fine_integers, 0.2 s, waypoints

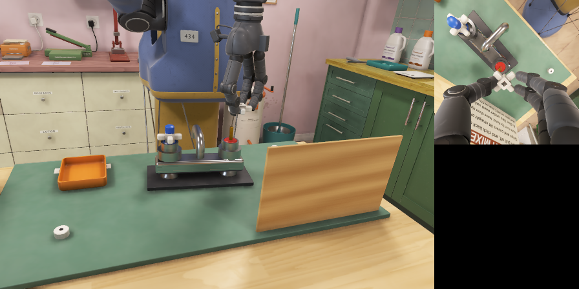R 705 -28 202, -2 3 -100, -66 75 3, 32, tips 0 -28 176, 15 27 178, -15 27 178. Base. Camera 1365 -272 410, -88 26 -41, 25 97 6
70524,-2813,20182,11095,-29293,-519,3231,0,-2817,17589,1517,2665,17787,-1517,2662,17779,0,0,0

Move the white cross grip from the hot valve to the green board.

70799,-83,17636,11200,-29166,-436,1769,0,193,16279,1517,370,17015,-1517,259,16885,5,3,2
